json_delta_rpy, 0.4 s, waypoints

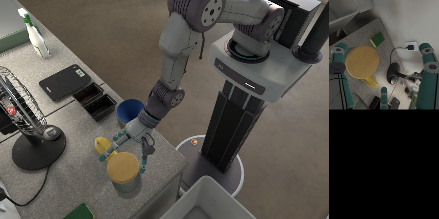R 560 -35 262, 75 -6 -65, 31 -85 43, 119, tips 0 -76 120, 64 37 120, -67 39 118. Camera 674 256 858, -43 -44 -79, -73 68 2

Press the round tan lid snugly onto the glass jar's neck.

{"arm": {"position": {"x": -24.9, "y": 2.0, "z": 41.9}, "rotation": {"roll": 0.1, "pitch": 0.1, "yaw": 0.1}, "thumb": {"thumb_x": 0.0, "thumb_y": -0.3, "thumb_z": -0.1}, "index": {"index_x": 0.6, "index_y": 0.8, "index_z": -0.7}, "middle": {"middle_x": 2.5, "middle_y": -1.4, "middle_z": 1.7}}}
